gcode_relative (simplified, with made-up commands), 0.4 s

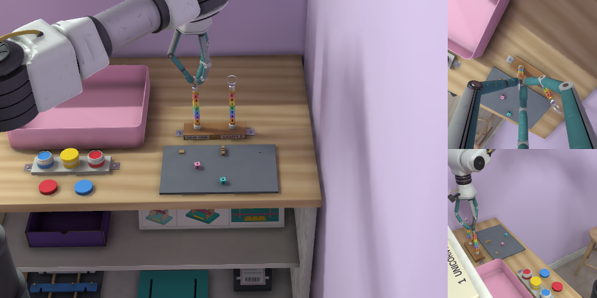R 658 -12 171, 0 0 -100, 67 -74 0, 9, tips 0 -12 200, 10 6 200, -7 6 199. Base. Camera -436 -1002 1231, 58 48 -66, 63 -78 -2

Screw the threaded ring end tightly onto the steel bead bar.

G91 G1 X0.0 Y0.0 Z0.0 A0.0 B0.0 C0.0 S13.1
M100 (thumb) 0.0 1.3 -0.9
M100 (middle) -3.1 -0.4 1.2
